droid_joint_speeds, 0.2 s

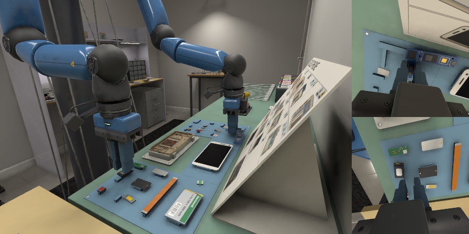R joints 1 -11 98 0 -86 -92, 360 -223 50, 0 0 -100, 100 0 0, 17. L joints -10 16 60 -7 -78 15, 514 166 25, 0 12 -99, 6 -99 -12, 15. Torso joints 831. Base. Camera 666 -489 282, -49 82 -30, 86 50 -4

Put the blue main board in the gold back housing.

[0.00, 0.00, 0.00, 0.00, 0.00, 0.00, 0.82, -0.04, -0.11, 0.37, 0.04, -0.29, 0.00, 0.88, 0.000, 0.000, 0.000, 0.00]
